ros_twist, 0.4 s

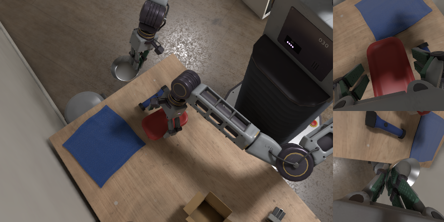R 538 -392 126, 44 -2 -90, 90 -3 44, 9. L 597 -156 71, 47 -6 -88, -13 -99 0, 112. Camera 755 225 1234, -16 -32 -93, -80 59 -7

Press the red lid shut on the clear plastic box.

right_twist: {linear: {x: -0.003, y: 0.138, z: -0.001}, angular: {x: 0.01, y: -0.01, z: 0.13}}
right_gripper: {position: 0.000}
left_twist: {linear: {x: -0.014, y: 0.048, z: 0.117}, angular: {x: 0.00, y: 0.00, z: 0.00}}
left_gripper: {position: 0.112}
